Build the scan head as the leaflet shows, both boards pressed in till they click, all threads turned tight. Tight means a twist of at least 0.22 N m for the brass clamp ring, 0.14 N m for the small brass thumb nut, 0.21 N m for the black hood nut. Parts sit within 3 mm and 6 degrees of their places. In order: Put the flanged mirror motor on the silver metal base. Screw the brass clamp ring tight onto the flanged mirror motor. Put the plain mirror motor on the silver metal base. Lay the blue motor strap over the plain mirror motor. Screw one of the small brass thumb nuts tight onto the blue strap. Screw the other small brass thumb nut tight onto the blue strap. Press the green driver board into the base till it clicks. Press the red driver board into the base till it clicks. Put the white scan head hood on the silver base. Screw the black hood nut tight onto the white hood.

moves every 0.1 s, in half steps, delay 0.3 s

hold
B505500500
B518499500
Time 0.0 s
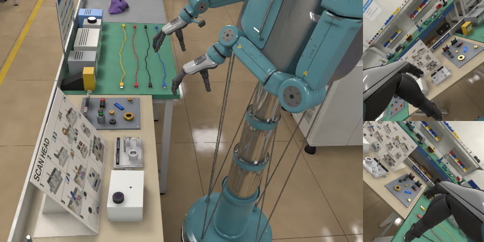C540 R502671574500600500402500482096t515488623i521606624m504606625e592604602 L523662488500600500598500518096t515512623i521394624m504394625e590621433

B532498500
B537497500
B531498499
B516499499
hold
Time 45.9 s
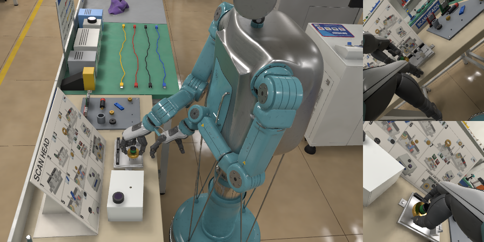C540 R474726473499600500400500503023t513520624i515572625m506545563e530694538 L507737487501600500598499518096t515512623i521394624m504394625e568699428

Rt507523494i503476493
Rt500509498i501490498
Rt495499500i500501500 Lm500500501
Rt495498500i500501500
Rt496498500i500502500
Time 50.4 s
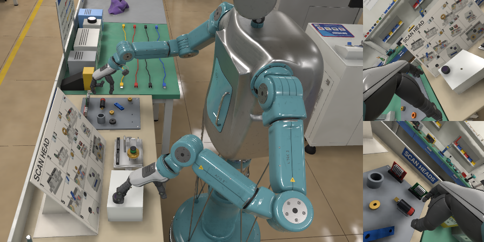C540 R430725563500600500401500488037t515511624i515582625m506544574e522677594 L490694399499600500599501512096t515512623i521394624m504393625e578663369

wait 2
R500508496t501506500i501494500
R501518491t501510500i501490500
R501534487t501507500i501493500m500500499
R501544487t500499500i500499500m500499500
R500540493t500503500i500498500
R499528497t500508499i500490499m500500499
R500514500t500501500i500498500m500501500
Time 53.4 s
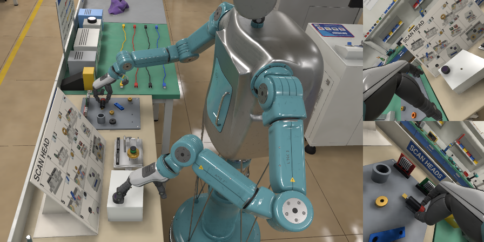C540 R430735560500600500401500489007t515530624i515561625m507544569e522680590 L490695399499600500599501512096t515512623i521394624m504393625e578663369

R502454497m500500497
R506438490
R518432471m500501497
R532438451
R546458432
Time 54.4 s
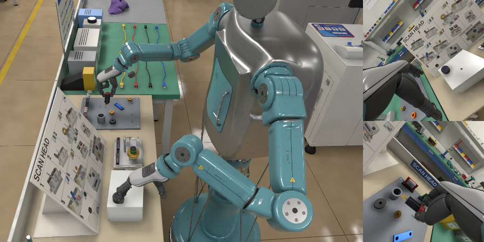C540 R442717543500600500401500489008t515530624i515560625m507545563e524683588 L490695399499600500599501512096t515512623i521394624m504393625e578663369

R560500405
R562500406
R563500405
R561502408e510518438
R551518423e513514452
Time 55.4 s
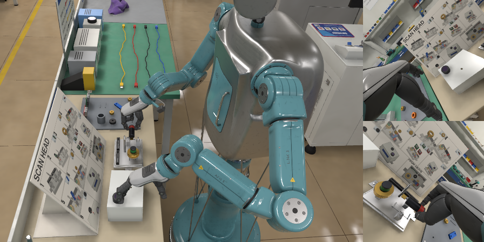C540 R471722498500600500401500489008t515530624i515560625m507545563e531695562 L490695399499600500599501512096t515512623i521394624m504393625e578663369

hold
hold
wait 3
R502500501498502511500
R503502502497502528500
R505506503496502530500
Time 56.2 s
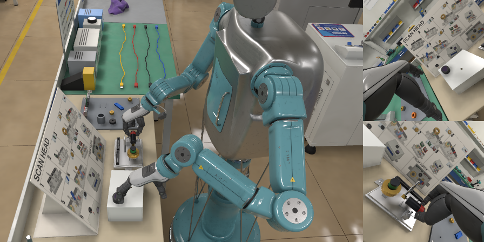C540 R471725497501600500401501489008t515530624i515560625m507545563e531695562 L490695399499600500599501512096t515512623i521394624m504393625e578663369

R503508502497502517500
R500510500
R500512500
R501512498
R502512501
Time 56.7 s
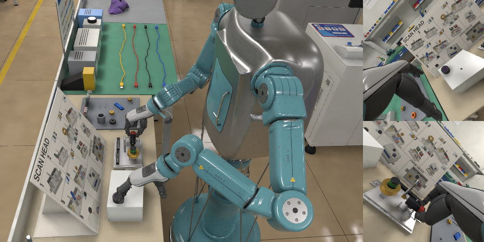C540 R471727498484599498402484491008t515530624i515560625m507545563e537696565 L490694399499600500599501512096t515512623i521394624m504393625e578663369

R500510500
R500510500
R501510498
R500512500
R500512500
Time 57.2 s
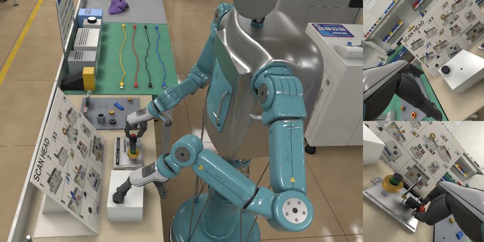C540 R472730498484599498402484491008t515530624i515560625m507545563e538696565 L490694399499600500599501512096t515512623i521394624m504393625e578663369

R500510500
hold
R500500500
hold
hold
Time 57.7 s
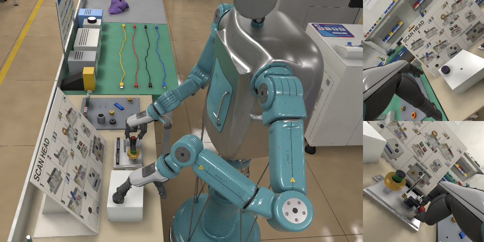C540 R472732497484599498402484491008t515530624i515560625m507545563e539696565 L490694399499600500599501512096t515512623i521394624m504393625e578663369

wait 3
Rt502520494i503481493
Rt501507498i501494498
Rt500499500i500501500
Rt500499500i500501500
Rt500498500i500501500
Rt500498500i500502500
Rt500495500i500506500m500500502
Rt500495500i500507500
Rt500497500m500499507
Rm500500506
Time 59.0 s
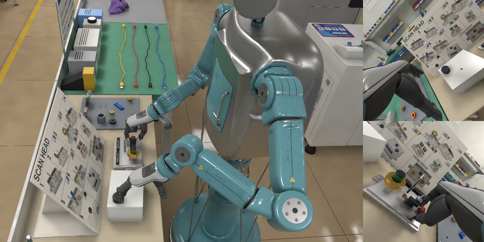C540 R472732497484599498402484491014t515526624i515565626m507545563e539696565 L490695399499600500599501512096t515512623i521394624m504393625e578663369

Rm499500506
Rm500500502
R500498500m500500502
R500486500t500501500m500500502
R500474500
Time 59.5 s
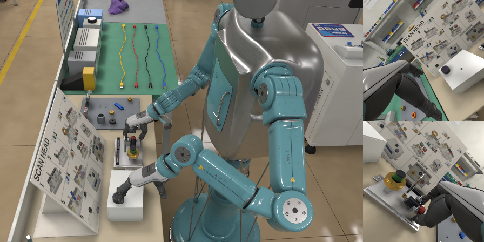C540 R472732497484599498402484491019t515523624i515571626m506544571e539696565 L490695399499600500599501512096t515512623i521394624m504393625e578663369

R500468500m500500502
R500470500
R499480502
Rm500499501
hold
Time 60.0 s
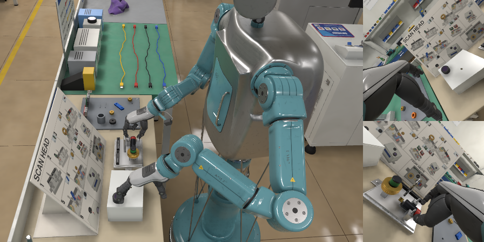C540 R472726497484599498402484490018t515524624i515571626m506544573e538696565 L490695399499600500599501512096t515512623i521394624m504393625e578663369

hold
Rt500499500i499501500
Rt500491501i499510501
Rt500479502i499523501
Rt500470499i500530498
Rt500473497i501524496
hold
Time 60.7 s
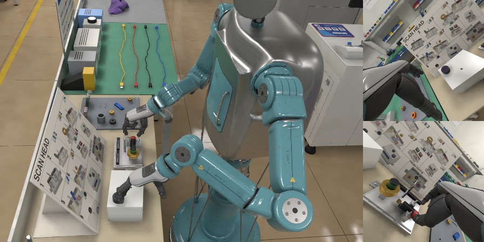C540 R472725497484599498402484491026t515519625i514577627m507543574e537696565 L490695399499600500599501512096t515512623i521394624m504393625e578663369

hold
Ri500501500
hold
hold
hold
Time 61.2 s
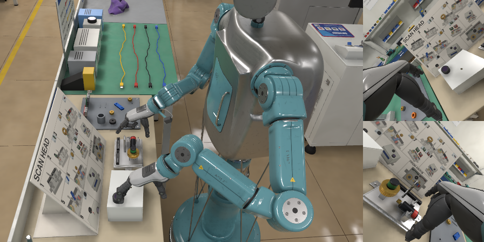C540 R472725498484599498402484491071t515488623i515606623m506543574e537696565 L490695399499600500599501512096t515512623i521394624m504393625e578663369

R498492499500500496500t500511502i500495502
R497482501502500489500t500516502i500489502
R492470505503498480500t500515498i500489501
R488464516504494474500t500511493i500489497
R477472549504482482500t500510487i500489491
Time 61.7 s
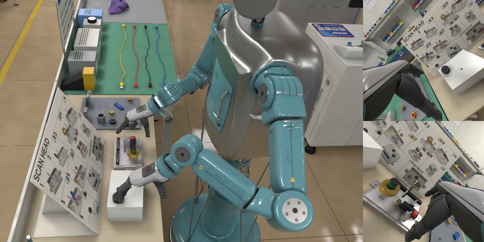C540 R471724498486599498401486491064t515494624i515603625m506543574e536696564 L490694399499600500599501512096t515512623i521394624m504393625e578663369

R465488584502472492500t501510485i500487484
R459496602500466500500t501510489i501489486
R458498603498466499500t501512494i501490492e490450616
R459500602498466499500t501509498i501490498
R458500603500466500500t501504499i501494499
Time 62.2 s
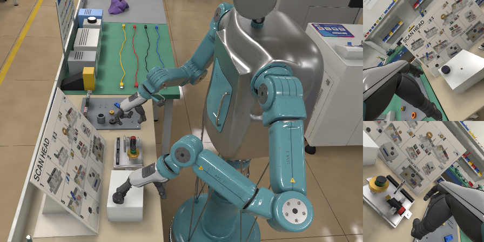C540 R466718510500600501403500476032t516514610i515580613m506543574e529690577 L490695399499600500599501512096t515512623i521394624m504393625e578663369

R459502602500466500500i500496499
R459502602500466500500
R459506602498464499500i500499500
R461512595498466499500i500499500
R471532571500476500500t500505499i501494498m500500498
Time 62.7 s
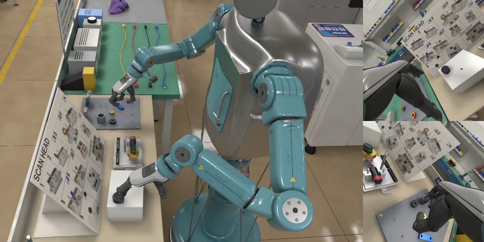C540 R455718538500600500416500446017t517524606i517569608m506543574e528674602 L490695399499600500599501512096t515512623i521394624m504393625e578663369

R483550543500486500500t500501500i500499500m500501500
R493548519t500505499i501496499m500500499
R499534506t500500501i500503501m500500501
hold
R501506498i499503501
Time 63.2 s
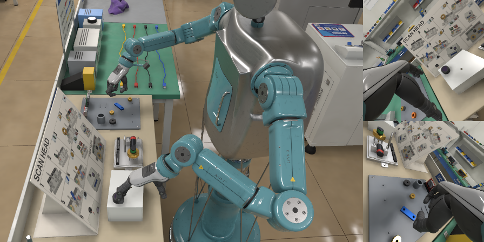C540 R447726557500600500429500429014t517526606i518566607m506544574e526668607 L490695399499600500599501512096t515512623i521394624m504393625e578663369

Rt500499500
hold
hold
hold
hold
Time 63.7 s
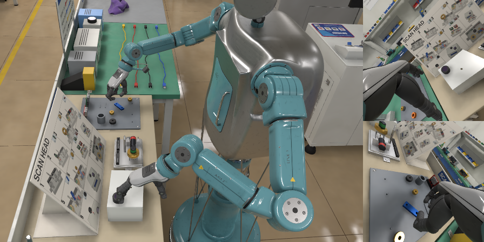C540 R447729557500600500429500429015t517526607i517568608m506543574e526669606 L490694399499600500599501512096t515512623i521394624m504393625e578663369

R502508497
R507518492
R508534491
R508544491
R506540494
R504526498
R502514501
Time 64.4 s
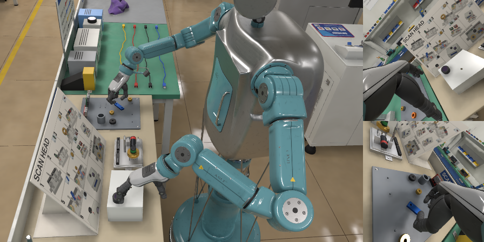C540 R449735555500600500429500429015t517526607i517568608m506543574e527672604 L490695399499600500599501512096t515512623i521394624m504393625e578663369

hold
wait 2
R500502500
R500506500
R500510500
R498510499
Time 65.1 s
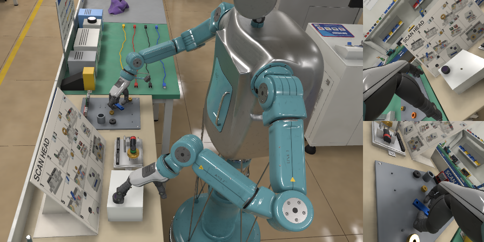C540 R449739555500600500429500429015t517526607i517568608m506543574e527673603 L490695399499600500599501512096t515512623i521394624m504393625e578663369

R500506500
R502500501
hold
R500500500i500501501
hold
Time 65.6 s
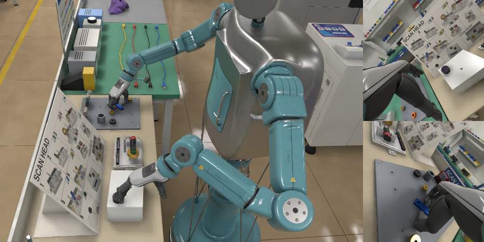C540 R449740555500600500429500429014t517526606i517567607m506543574e527674602 L490694399499600500599501512096t515512623i521394624m504393625e578663369

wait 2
Rt500505500i500495500
hold
Ri501495500
Ri501495500
Rt501501500i501495500
Rt500502500i500495500
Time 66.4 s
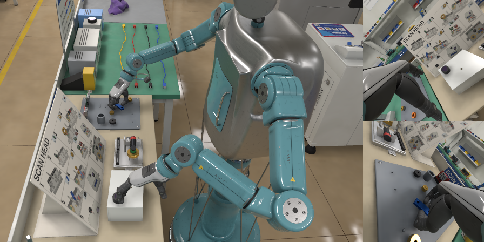C540 R449740555500600500429500429009t517530607i518564608m507543574e527673602 L490695399499600500599501512096t515512623i521394624m504393625e578663369

Rt500499500i499500500
Rt500501499i500499499m500500499
Rt501503498i501497498m500500497
R500502500
R500502500t500504499i500496499m500500497
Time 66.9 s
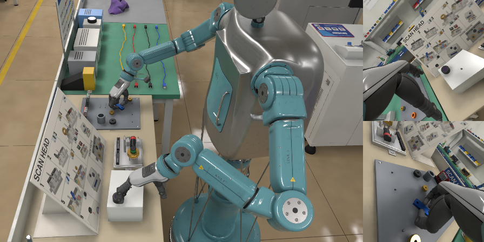C540 R449740555500600500429500429006t517530607i518560608m507543574e527673602 L490694399499600500599501512096t515512623i521394624m504393625e578663369

Rm500500497
Ri501495498m500500497
Rt500503498m500500497
hold
Rm500500497
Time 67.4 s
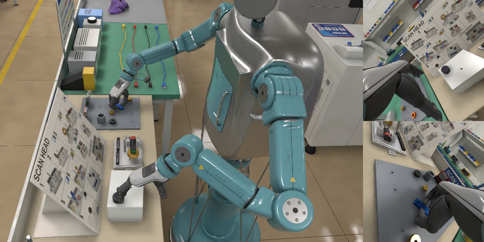C540 R449740555500600500429500429004t518532607i518559608m507544569e527674602 L490694399499600500599501512096t515512623i521394624m504393625e578663369

hold
Rm500500497
hold
R500498500
R500488500m500501499
R501470498
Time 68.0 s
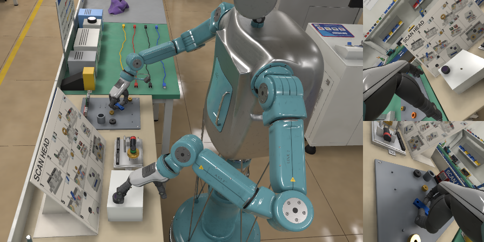C540 R449740555500600500429500429004t518532606i519559608m507544564e527674602 L490694399499600500599501512096t515512623i521394624m504393625e578663369

R502450492
R507442476500492500500
R515446455500480500500
R525460431500470500500
R531480414500464500500
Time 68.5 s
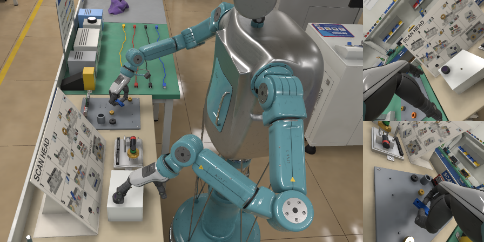C540 R450731553500600500431500428004t518532606i519559608m507545563e527670605 L490694399499600500599501512096t515512623i521394624m504393625e578663369

R534494406500460500500
R535500404500458500500
R535500404498460499500
R536500402498460499500
R535500404500460500500
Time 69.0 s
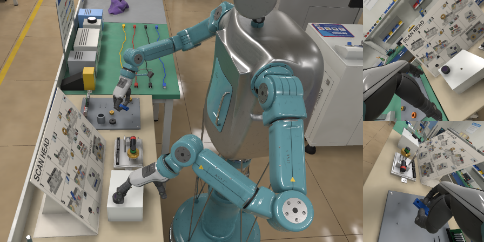C540 R458726531499600501458500409004t518532606i519559608m507545563e521673598 L490695399499600500599501512096t515512623i521394624m504393625e578663369

R535500404500460500500
R534498406500462500500
R534498409500464500500
R528500423500468500500
R519500449498478499500
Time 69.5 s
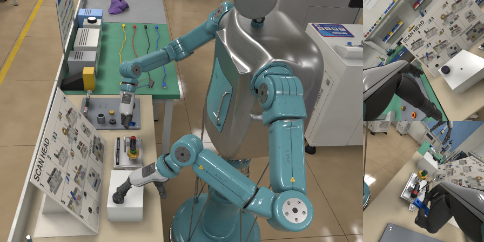C540 R467726505500600500494500400004t518532606i519559608m507545563e512678583 L490694399499600500599501512096t515512623i521394624m504393625e578663369

R510500471498488499500
hold
hold
R500500500
hold
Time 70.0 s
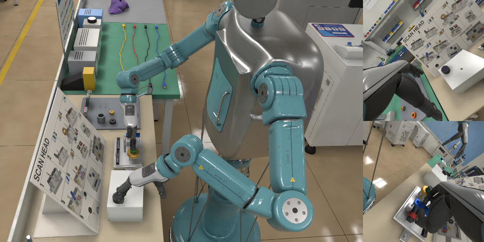C540 R472726493500600500511500401004t518532606i519559608m507545563e508679573 L490694399499600500599501512096t515512623i521394624m504393625e578663369

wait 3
R500502500500498500500
R502504501500496500500
R500506500500496500500
R500508500
R500510500
R502512501
R500512500
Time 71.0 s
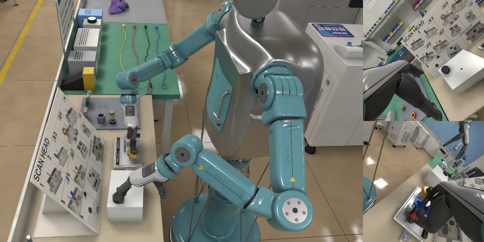C540 R472727493500600500513500401004t518532606i519559608m507545563e508679573 L490695399499600500599501512096t515512623i521394624m504393625e578663369

R500512500
R500512500
R500512500
R500512500
R500510500
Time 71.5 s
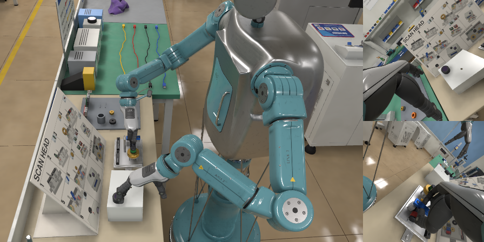C540 R472730493500600500513500401004t518532606i519559608m507545563e509680572 L490695399499600500599501512096t515512623i521394624m504393625e578663369

R500508500t499502498
hold
R500500500
hold
hold
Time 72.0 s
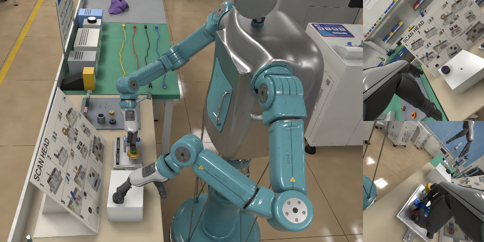C540 R472732493500600499513500401004t518532606i519559608m507545563e509680572 L490694399499600500599501512096t515512623i521394624m504393625e578663369

hold
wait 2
Rt499501499i500497498
Rt500501500i500499500
Rt500499500i500501500
Rt500498500i500502500
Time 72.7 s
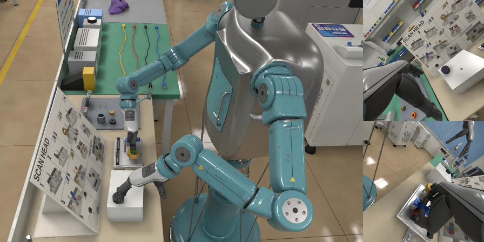C540 R472732493500600500513500401004t518533606i519559608m507545563e509680572 L490695399499600500599501512096t515512623i521394624m504393625e578663369

Rt500497500i500502500
Rt500497500i500503500
Rt499495500i499506500m500499503
Rt500496500i499507500m500500506
Ri499506500m500500506
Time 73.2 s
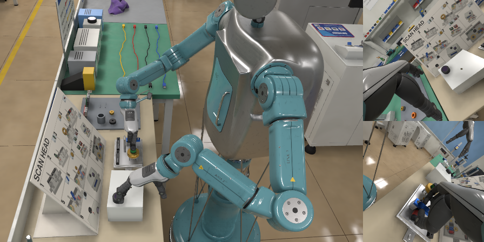C540 R472732493500600500513500401008t517530606i518562608m507545563e509680572 L490695399499600500599501512096t515512623i521394624m504393625e578663369

Rm500500506
Rt500501500m500499506
Rt500502500i500498500
R500494500t500504499i500495499m500500499
R500482500t500504499m500500497
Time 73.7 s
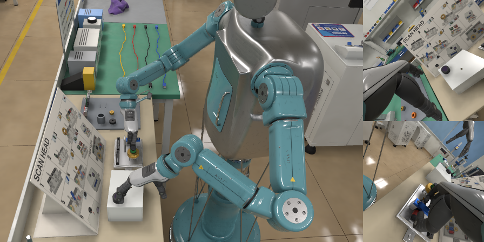C540 R472732493500600500513500401016t517526606i517569608m507544571e509680572 L490694399499600500599501512096t515512623i521394624m504393625e578663369

R500464500i500496499m500500497
R500446500t500498501i500501501m500500503
R499440502
R500450500
R500466500i500501500
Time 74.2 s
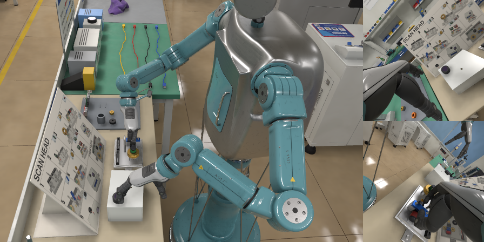C540 R472726493500600500513500401009t517530605i518564607m507543571e508679573 L490695399499600500599501512096t515512623i521394624m504393625e578663369

R500484500
hold
hold
hold
Rt500498503i499502504
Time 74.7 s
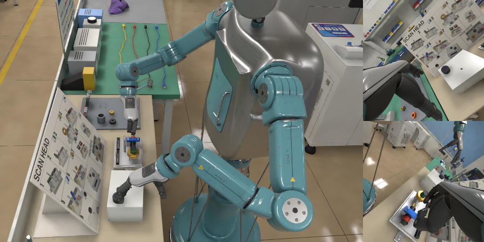C540 R472717493500600500513500401013t517527606i517567608m507543575e506677574 L490695399499600500599501512096t515512623i521394624m504393625e578663369

Rt501490512i498513514
Rt502476517i497527517
Rt498468513i499530511
Rt498474505i501522501
Rt498486499
Rt499494498i500504499
Rt499496499
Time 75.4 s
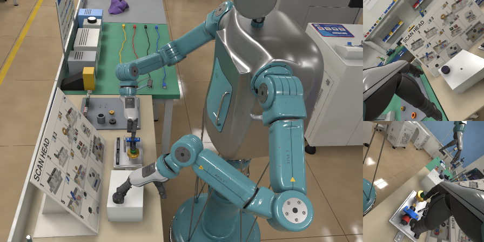C540 R472717493500600500513500401057t517498625i515598625m507543575e506677574 L490695399499600500599501512096t515512623i521394624m504393625e578663369

Ri500501500
Ri500501500
hold
R500498500t500506502i500499501
R500492500t500512502i500493502
R499482502t500511501i500489501
